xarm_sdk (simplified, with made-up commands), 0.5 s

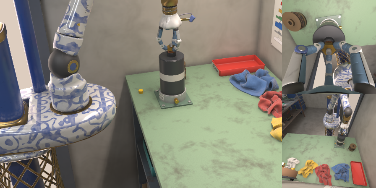R 500 185 250, 1 1 -100, -61 -79 -1, 27, tips 0 -22 146, 18 10 146, -19 11 146. Base. Camera 115 -1350 926, 14 86 -49, 98 -19 -7
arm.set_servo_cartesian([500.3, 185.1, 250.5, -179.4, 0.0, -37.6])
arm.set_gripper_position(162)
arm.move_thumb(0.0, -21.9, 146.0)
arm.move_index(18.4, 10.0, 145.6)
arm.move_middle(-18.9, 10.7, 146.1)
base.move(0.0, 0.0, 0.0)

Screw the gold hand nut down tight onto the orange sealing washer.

arm.set_servo_cartesian([500.6, 185.2, 251.1, -179.4, 0.1, -53.3])
arm.set_gripper_position(219)
arm.move_thumb(0.0, -28.6, 145.8)
arm.move_index(24.1, 13.9, 145.5)
arm.move_middle(-24.9, 13.7, 145.9)
base.move(0.0, 0.1, 0.0)
